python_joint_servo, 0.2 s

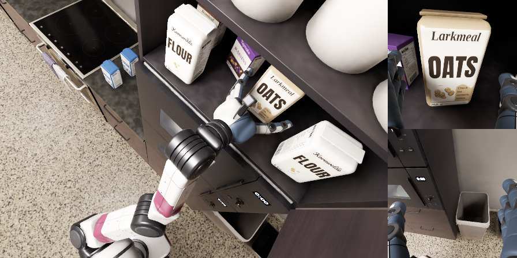R joints 157 101 89 143 109 73 -58, 335 -297 1413, 83 43 -36, 43 -90 -7, 126, tips 0 -75 145, 23 74 147, 0 74 147, -23 74 147. L joints 135 -16 -132 40 -51 79 -103, 619 242 1807, 99 9 -14, 9 -100 0, 126, tips 0 76 145, 23 -74 147, 0 -74 147, -23 -74 147. Torso joints 312. Camera 288 175 2212, 33 21 -92, 82 -55 17
right.servo_j([2.739, 1.767, 1.551, 2.492, 1.899, 1.276, -1.005])
right.gripper.move(0.126)
right.move_thumb(0.000, -0.075, 0.145)
right.move_index(0.023, 0.074, 0.147)
right.move_middle(0.000, 0.074, 0.147)
right.move_ring(-0.023, 0.074, 0.147)
left.servo_j([2.362, -0.286, -2.305, 0.705, -0.886, 1.377, -1.799])
left.gripper.move(0.126)
left.move_thumb(0.000, 0.076, 0.145)
left.move_index(0.023, -0.074, 0.147)
left.move_middle(0.000, -0.074, 0.147)
left.move_ring(-0.023, -0.074, 0.147)
torso.move(0.312)

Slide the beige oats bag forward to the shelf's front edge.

right.servo_j([2.739, 1.768, 1.552, 2.491, 1.900, 1.277, -1.006])
left.servo_j([2.358, -0.273, -2.247, 0.619, -0.954, 1.241, -1.752])
